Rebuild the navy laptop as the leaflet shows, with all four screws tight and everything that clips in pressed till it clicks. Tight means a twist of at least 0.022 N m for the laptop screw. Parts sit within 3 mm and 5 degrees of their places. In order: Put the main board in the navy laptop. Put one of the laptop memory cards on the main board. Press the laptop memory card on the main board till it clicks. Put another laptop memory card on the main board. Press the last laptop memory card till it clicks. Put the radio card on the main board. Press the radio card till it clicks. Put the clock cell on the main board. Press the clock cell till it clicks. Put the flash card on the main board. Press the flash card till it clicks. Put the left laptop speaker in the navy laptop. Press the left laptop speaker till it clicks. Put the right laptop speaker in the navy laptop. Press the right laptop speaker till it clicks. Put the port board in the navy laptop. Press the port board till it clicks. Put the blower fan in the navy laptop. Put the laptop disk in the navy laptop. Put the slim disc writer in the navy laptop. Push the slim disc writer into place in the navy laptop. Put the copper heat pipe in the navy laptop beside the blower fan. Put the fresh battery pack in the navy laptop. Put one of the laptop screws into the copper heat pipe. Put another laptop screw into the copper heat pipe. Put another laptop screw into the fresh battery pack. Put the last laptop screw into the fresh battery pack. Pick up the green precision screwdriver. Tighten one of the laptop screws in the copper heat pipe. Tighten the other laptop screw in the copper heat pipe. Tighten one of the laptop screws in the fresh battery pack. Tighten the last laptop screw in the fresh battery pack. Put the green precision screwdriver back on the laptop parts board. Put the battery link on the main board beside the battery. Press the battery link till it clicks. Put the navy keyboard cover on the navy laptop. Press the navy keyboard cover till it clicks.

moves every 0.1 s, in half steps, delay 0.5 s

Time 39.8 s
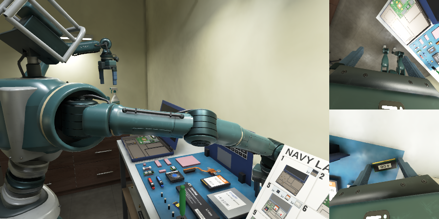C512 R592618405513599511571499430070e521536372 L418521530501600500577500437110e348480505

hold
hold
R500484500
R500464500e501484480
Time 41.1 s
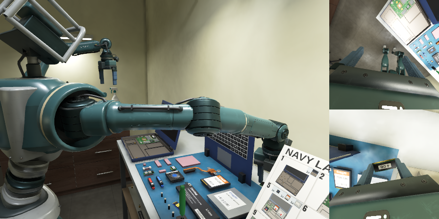C512 R592596405513598512571499429062e520523364 L418521530501600500577500437110e348480505

R420490567500426500500
R413498572500426500500
R413500572502428501500
R410502573501428503500e502492522
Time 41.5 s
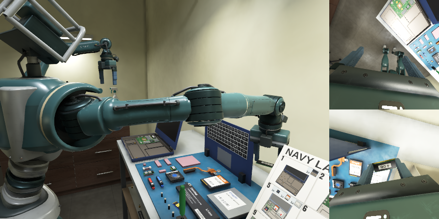C512 R585580411511599513581499441062e519519359 L418521530501600500577500437110e348480505

R410502573499428502500e502488530
R410500573500428500500
R411500571500428500500
R412500569500428500500
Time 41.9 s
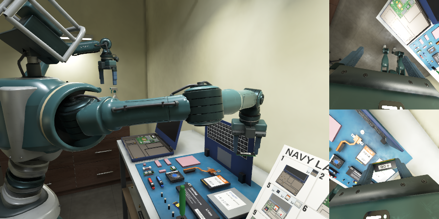C512 R569578425503599517599499490062e519518358 L418521530501600500577500437110e347480505

R412500569499428502500
R412500569499428502500
R412500569500428500500e495492570
R412500569502428501500e492490577
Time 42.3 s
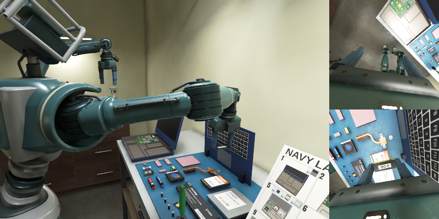C512 R550578440494599516591499541062e520516366 L417521530501600500577500437110e348480505

R414500570502428501500
R414500570500428500500
R415500569500428500500
R417500565500430500500
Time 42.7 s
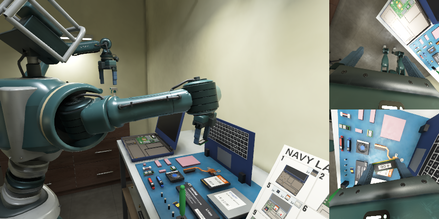C512 R532578454486599510558500582062e520516379 L418521530501600500577500437110e348481505

R424500560500436500500
R443500545500452500500
R465500529500468500500
R484500514502484501500
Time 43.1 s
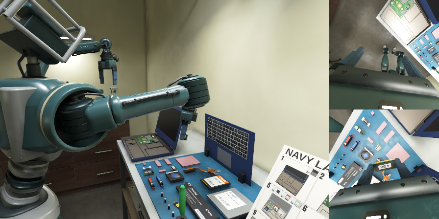C512 R514578469483599501509500600062e516515396 L418521530501600500577500437110e348480505

R495500504
hold
hold
B501501500
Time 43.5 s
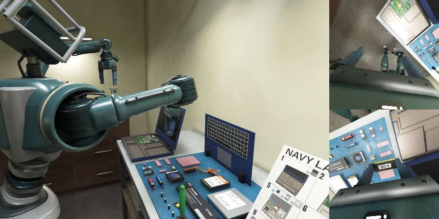C512 R500578480484598494468500595062e511516409 L417521530501600500577500437110e348480505

B503504500
B505508500
B508513500
B511517500
B513521500
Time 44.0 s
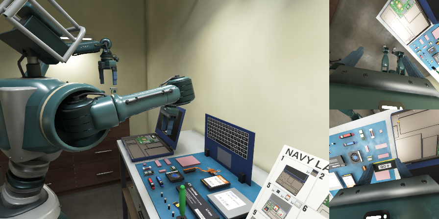C512 R499578481483598494464500593062e511516410 L418521530501600500577500437110e348480505

B515524500
B518528500
B520531500
B521534500
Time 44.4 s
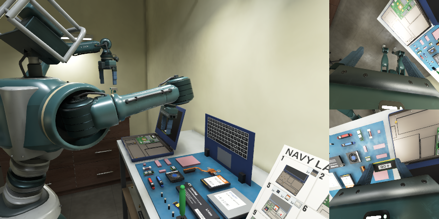C512 R497578485483598494464499593062e509516415 L416520534501600501577500437110e346480511

B523535500
B524537500
B525538500
B525540499
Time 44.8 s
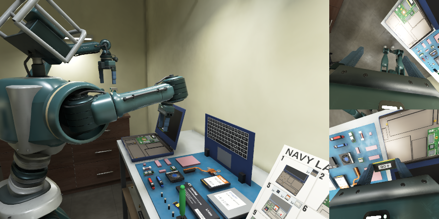C512 R493578497483598494464499593062e504516428 L412520546501600501577500437110e341480523

B525540499
B525539500
B524538500
B524537500
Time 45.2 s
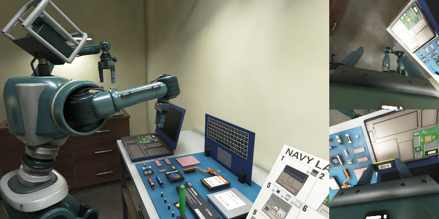C512 R488578514483598494464500593062e499516445 L407521563501600500577500437110e336480541

B523536500
B521534500
B519531500
B518528500
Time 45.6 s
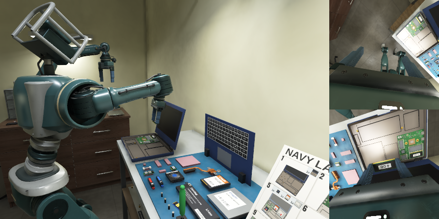C512 R481578533483598494464500593062e493516464 L400521582501600500577500437110e330480559

B516524500
B514521500
B511517500
B508513500
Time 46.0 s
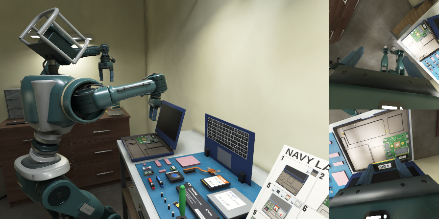C512 R476578550483598494464500593062e487516480 L395521598501600500577500437110e324480575

B505509500
hold
hold
hold
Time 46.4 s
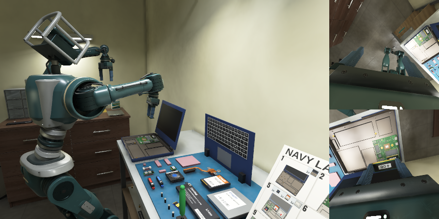C512 R472578561483598494464500593062e484516490 L391521610501600500577500437110e321480586

hold
hold
R499512502
R496528503
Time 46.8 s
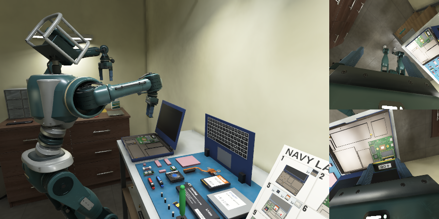C512 R471578564483598494464500593062e483516493 L390521613501600500577500437110e320480588

R494556503
R490578506
R489596508
R489600508500498500500
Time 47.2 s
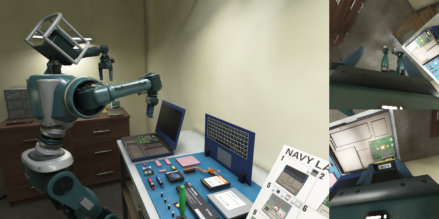C512 R471578564483598494464500593062e483517493 L390521613501600500577500437110e320480588

R489594508
R490580506
R496558503501500498500
R499536502
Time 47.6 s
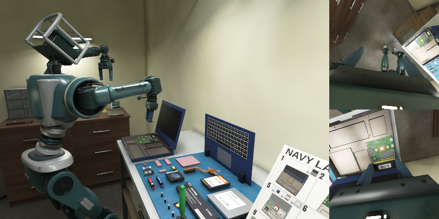C512 R469591565483598494464500593062e482524495 L390521613501600500577500437110e320480588

R502518501
hold
hold
hold
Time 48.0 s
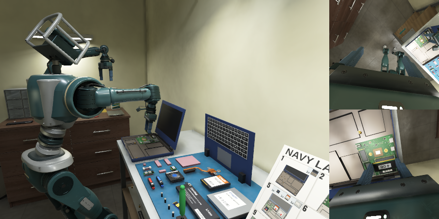C512 R467609566483598493463500593062e480533499 L390521613501600500577500437110e320480588

hold
hold
hold
R498508499
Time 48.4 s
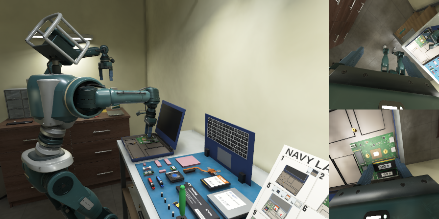C512 R467613567484598494463500593062e480535499 L390521613501600500577500437110e320480588

R498516499
R498520499
R500516500
hold
hold
R500502500
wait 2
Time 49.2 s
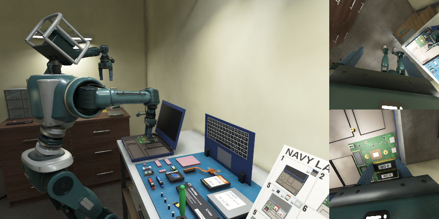C512 R467616566484598494463500593062e480536499 L390521613501600500577500437110e320480588

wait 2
R500500500
R499498502500500500510
R499498502500500500504
hold
R499494502
R500490500
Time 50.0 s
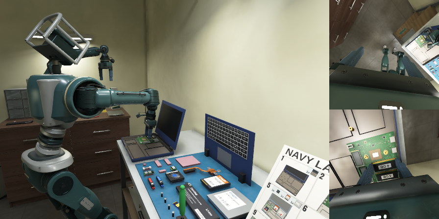C512 R467616566484598494463500593062e480537499 L390521613501600500577500437110e320480588

R500490500
R500492500
R500494500
hold
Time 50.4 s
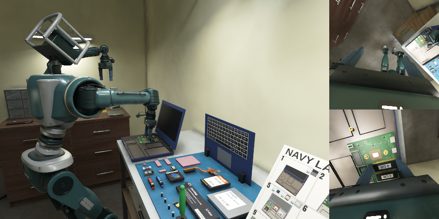C512 R467616567484598493463500593066e480536499 L390521613501600500577500437110e320480588

hold
R500500500500500500470
hold
hold
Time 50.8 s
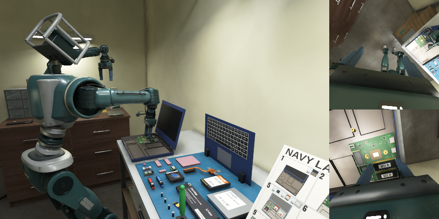C512 R467614567484598494463500593066e480535499 L390521613501600500577500437110e320480588

hold
hold
hold
hold
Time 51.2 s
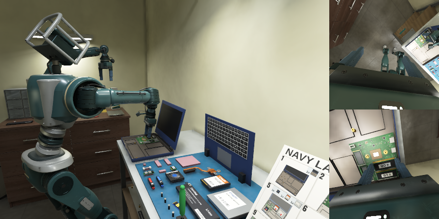C512 R467614567484598494463500593050e480535499 L390521613501600500577500437110e320480588

R495504497e499494506
R491510495
R490514497
R496518498
R498520499
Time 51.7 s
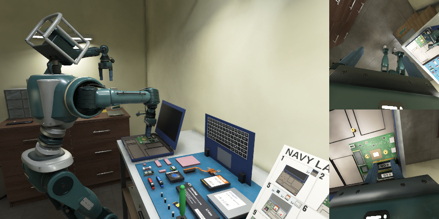C512 R467614567484598494463500593036e480535499 L390521613501600500577500437110e320480588

R500524500
R498528499
R499534497
hold
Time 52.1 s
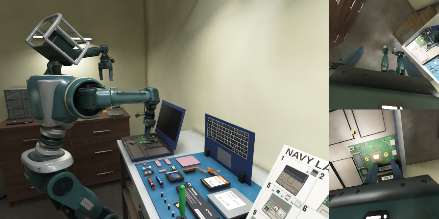C512 R466616566484599494463500593036e480535499 L390520613501600500577500437110e320481588

hold
hold
hold
hold
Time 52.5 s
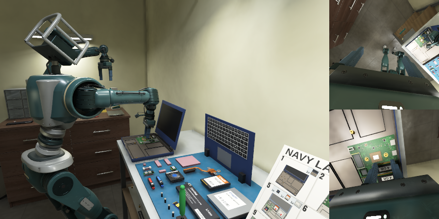C512 R466616566485599494463500593036e479536500 L389520612501600501577500437110e320481588

R498518499
R498500499
R500482496
R505464487
R518462457502502496500
R531476428504502493500
R542488402503500490500
R546488389503500490503
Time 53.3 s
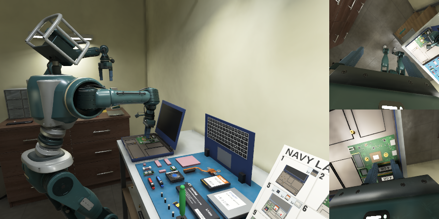C512 R466615566484598493463501593036e480535499 L390521613501600500577500437110e320481588

R546490384503500490500
R547494383503500490500e525478378
R547498383503502490500e514484381
R547500383503502490500e504492378
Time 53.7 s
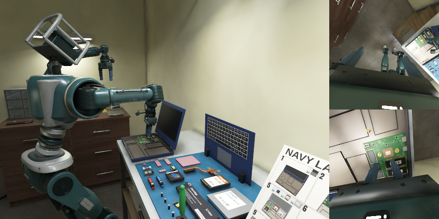C512 R471609552488599495464500593036e488529485 L390521613501600500577500437110e320481588

R547500383504500488500
R548500381504500488500
R548502381503502490500
R550500382501502489500
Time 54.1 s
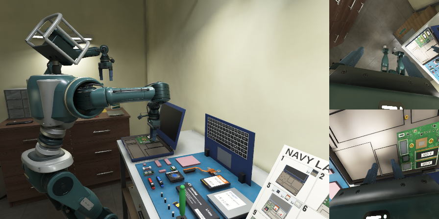C512 R481608528496600498464500593039e493525460 L390520613501600500577500437110e320480588

R548500381502500488500
R548500381502500488500
R548500381503502490500
R546502384503502490500e415534402
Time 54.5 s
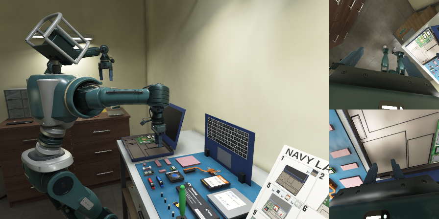C512 R490608503503600502465499594039e490526432 L390521613501600500577500437110e320480588

R538502400502502492500
R530504425502500492500
R519512456
R507520481
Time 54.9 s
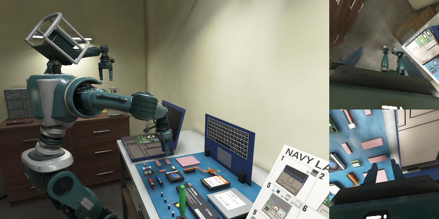C512 R500607479511599504465500594039e476532407 L390521613501600500577500437110e320480588

R502516496
hold
hold
hold
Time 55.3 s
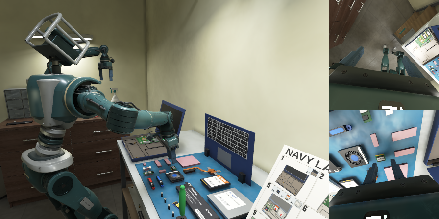C512 R507609462516598506465500594039e463536395 L390520613501600500577500437110e320480588

hold
hold
hold
R498510499
R497520501
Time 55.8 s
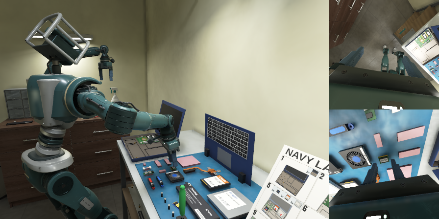C512 R507611462516598506465500594039e464536395 L390521613501600500577500437110e320480588

R497524501498500499500
R498520499
R500512500
hold
R500500500
R500500500500500500471
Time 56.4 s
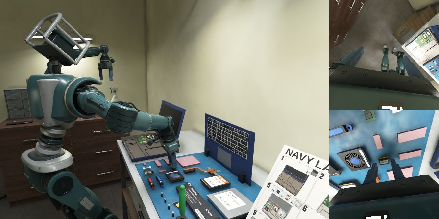C512 R506614462516598505465501594039e465535396 L390521613501600500577500437110e320480588

hold
R500500500
hold
hold
hold
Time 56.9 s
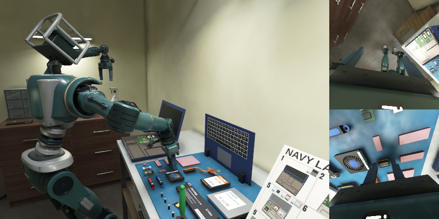C512 R506615462517598505465501594039e465535396 L390521613501600500577500437110e320480588

hold
hold
R500484500
R497472505
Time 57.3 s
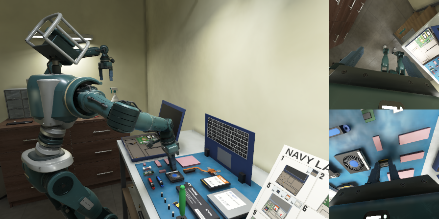C512 R506615462517598505465501594024e465535396 L390521613501600500577500437110e320480588

R493472526
R487482552
R480490586
R472496611502498501500
R467498625
R466498627
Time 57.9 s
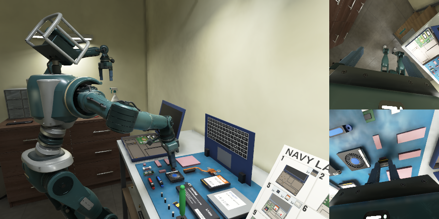C512 R506611464517598505465501594024e465535396 L390521613501600500577500437110e320480588

R467498629
R466500627
R466500627502498501500
R466500627e527488631
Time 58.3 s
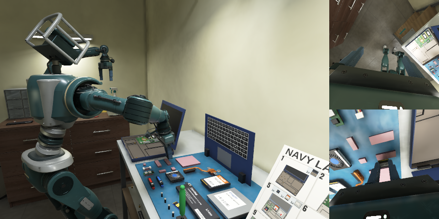C512 R501610485517598505465501594024e480531412 L390521613501600500577500437110e320480588

R465498628e514490633
R466498627e503494630
R466498627
R468500623502498501500
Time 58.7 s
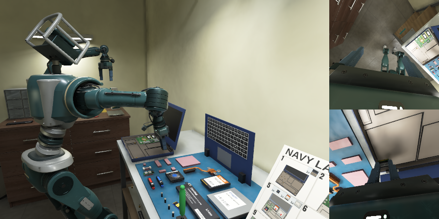C512 R494610511516598505465501593024e492528439 L390521613501600501577500437110e320480588

R472502602
R479504579
R489514544
R495522518
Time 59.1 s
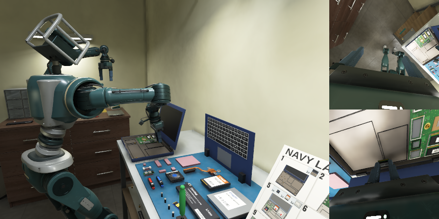C512 R487609538516598506464501593024e493526467 L390520613501600501577500437110e320480588

R501518503
hold
hold
hold
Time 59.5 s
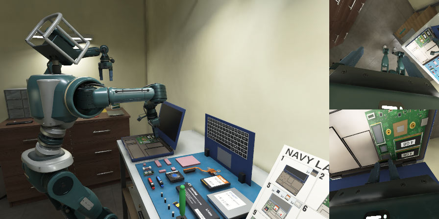C512 R482611555516599506464500593024e488529483 L390521613501600500577500437110e320480588

hold
hold
hold
R499508497
R499514497497500501500
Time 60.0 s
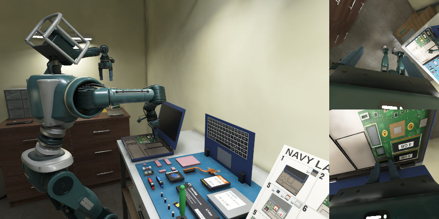C512 R483613555516598506464500593024e488530484 L390521613501600500577500437110e320480588

R499518497
R500514500
R500510500
hold
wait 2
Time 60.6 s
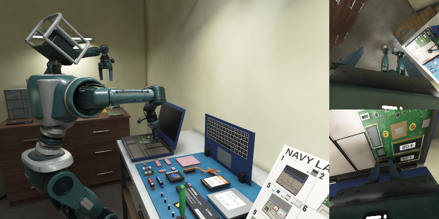C512 R482615555516599505464501593024e488531484 L390521613501600500577500437110e320480588

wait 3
R500502500
R500500500500500500510
R500500500500500500509
hold
hold
R500498500
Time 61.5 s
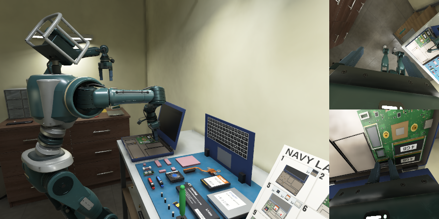C512 R482616555516599505463501593024e488532485 L390521613501600500577500437110e320480588

R500494500
R499490502
R499488502
R500490500
hold
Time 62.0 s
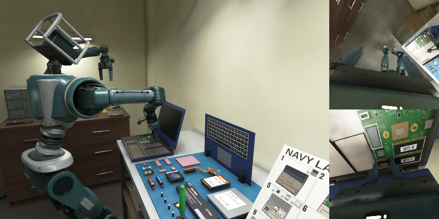C512 R482616555516599505463501593033e488532484 L390521613501600500577500437110e320480588

R500498500
R500500500500500500468
hold
R500500500
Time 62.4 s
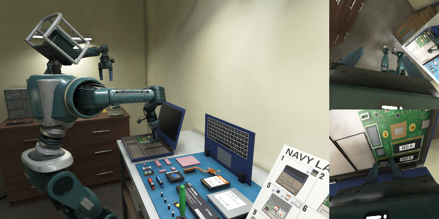C512 R482614555516599505464501593033e488531484 L390521613501600500577500437110e320480588

hold
hold
hold
hold
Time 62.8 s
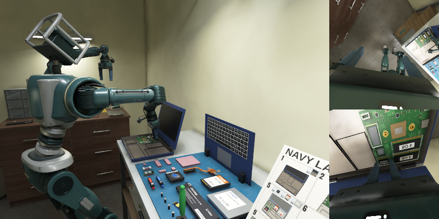C512 R482614555516599505464501593018e488531484 L390521613501600500577500437110e320480588

R507504504
R513508505
R512514504
R504518502
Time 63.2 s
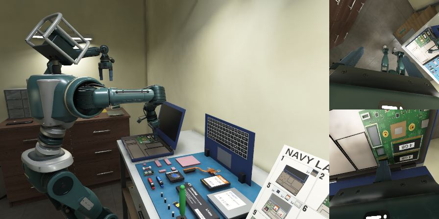C512 R482614555516599505464501593000e488531484 L390521613501600500577500437110e320480588

R502520501
R502524501
R502530501
R503534499
R501534498
